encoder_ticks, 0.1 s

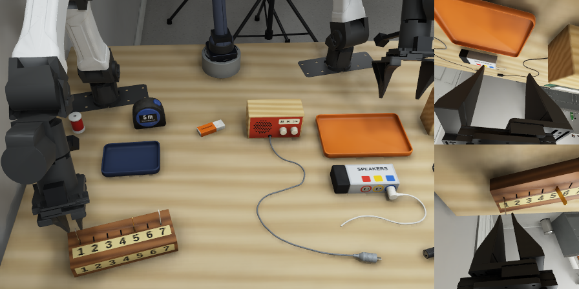R joints -10 19 92 44 84 -12, 474 -369 84, 43 2 -90, -5 100 0, 18. L joints -10 -27 134 40 74 -18, 312 312 105, 57 -17 -80, 23 97 -4, 75. Camera 958 -233 743, -67 16 -73, 23 97 0
1929,2262,3096,2549,3009,1913,18,1932,1736,3567,2505,2894,1845,75

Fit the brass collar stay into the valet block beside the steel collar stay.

1938,2250,3081,2561,3018,1933,18,1932,1736,3567,2505,2894,1845,75
